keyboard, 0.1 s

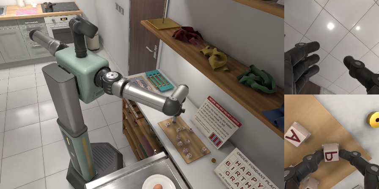R 310 1038 921, 2 100 6, 22 -6 97, 23, tips 0 -22 144, 23 100 131, 0 19 146, -23 99 132. L -726 1109 1554, -1 100 -1, -87 0 49, 40, tips 0 29 145, 23 -28 147, 0 -28 147, -23 -28 147. Base. Camera 1104, 4 66 75, 100 -6 0

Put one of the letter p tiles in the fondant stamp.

R> x19 thumb 0 9 -2 index 0 -2 3 middle 0 -13 -6 ring 0 -3 1
